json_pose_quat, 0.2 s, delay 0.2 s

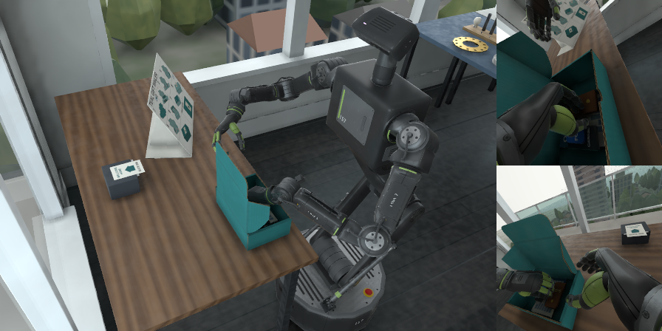R 443 -206 177, 1 82 -57, 100 1 3, 61, tips 15 9 125, 21 85 126, 4 85 125, -12 85 122, -28 88 109. L 432 -15 38, 10 -5 -99, -36 93 -9, 20, tips 15 -30 125, 21 -65 126, 4 -64 126, -12 -65 122, -28 -67 109. Base. Camera 921 853 1134, -34 -66 -66, -90 43 3
{"right": {"position": [0.443, -0.206, 0.177], "rotation": [0.319, -0.620, -0.634, -0.335], "gripper": 0.061, "thumb": [0.015, 0.009, 0.125], "index": [0.021, 0.085, 0.126], "middle": [0.004, 0.085, 0.125], "ring": [-0.012, 0.085, 0.122], "little": [-0.028, 0.088, 0.109]}, "left": {"position": [0.432, -0.015, 0.038], "rotation": [0.044, -0.184, 0.981, -0.036], "gripper": 0.020, "thumb": [0.015, -0.030, 0.125], "index": [0.021, -0.065, 0.126], "middle": [0.004, -0.064, 0.126], "ring": [-0.012, -0.065, 0.122], "little": [-0.028, -0.067, 0.109]}, "base": [0.000, 0.000, 0.000]}

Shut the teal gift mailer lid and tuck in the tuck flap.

{"right": {"position": [0.443, -0.221, 0.212], "rotation": [0.201, -0.584, -0.709, -0.340], "gripper": 0.070, "thumb": [0.015, 0.004, 0.125], "index": [0.021, 0.090, 0.126], "middle": [0.004, 0.089, 0.125], "ring": [-0.012, 0.090, 0.121], "little": [-0.028, 0.091, 0.109]}, "left": {"position": [0.428, -0.014, 0.088], "rotation": [0.036, -0.212, 0.976, -0.030], "gripper": 0.059, "thumb": [0.015, -0.011, 0.125], "index": [0.021, -0.085, 0.126], "middle": [0.004, -0.082, 0.126], "ring": [-0.012, -0.082, 0.122], "little": [-0.028, -0.084, 0.109]}}
